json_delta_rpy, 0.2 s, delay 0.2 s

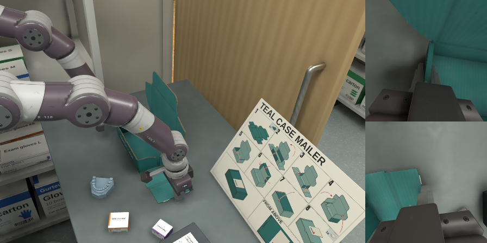R 578 -256 14, 11 -1 -99, 1 -100 1, 0. L 587 102 25, 62 3 -78, -1 -100 -4, 14. Base. Camera 266 -808 846, 38 67 -64, 89 -46 4

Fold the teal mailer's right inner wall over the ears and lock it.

{"right": {"position": {"x": -0.6, "y": 5.6, "z": 14.0}}, "left": {"grip": 0.05}}
